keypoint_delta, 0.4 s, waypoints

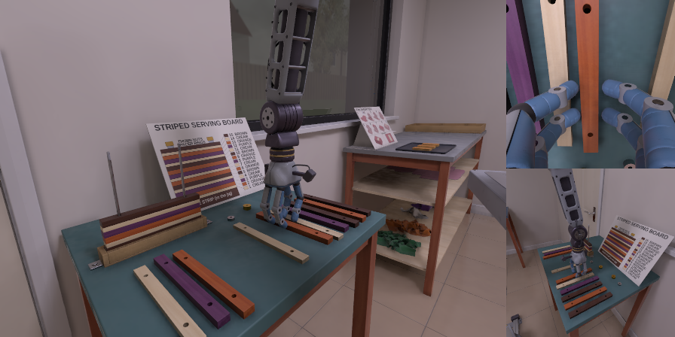R 66 268 586, 1 100 -1, -70 0 -71, 26, tips 18 -21 147, 18 21 147, -18 21 146, -18 -21 147. Base. Camera 1132, -1 23 97, 100 4 0

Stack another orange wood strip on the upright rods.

R500511500496500497503500503t500500500i500500500m500500500r500500500 B500500500
